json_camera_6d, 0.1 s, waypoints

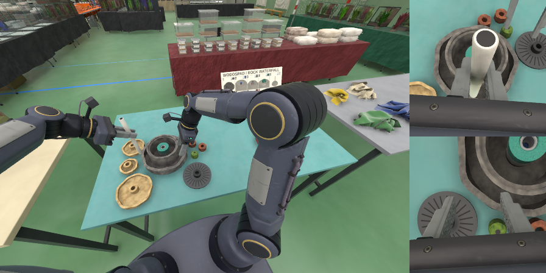R -108 50 608, -34 76 56, -30 -65 70, 55. L -283 -12 534, 62 11 78, 59 59 -55, 15. Base. Head -21 47. Camera 606, 0 -68 -73
{"right": {"position": [-0.108, 0.050, 0.608], "rotation": [-0.889, -0.069, -0.452, -0.303, -0.652, 0.696], "gripper": 0.055}, "left": {"position": [-0.283, -0.012, 0.534], "rotation": [0.521, -0.799, -0.300, 0.587, 0.590, -0.554], "gripper": 0.015}, "base": [0.000, 0.000, 0.000], "head": [-0.375, 0.820]}

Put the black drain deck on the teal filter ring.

{"right": {"position": [-0.066, 0.072, 0.601], "rotation": [-0.770, -0.127, -0.626, -0.436, -0.612, 0.660], "gripper": 0.055}, "left": {"position": [-0.249, -0.027, 0.549], "rotation": [0.524, -0.797, -0.300, 0.586, 0.593, -0.552], "gripper": 0.001}, "base": [0.000, 0.001, 0.000], "head": [-0.374, 0.820]}
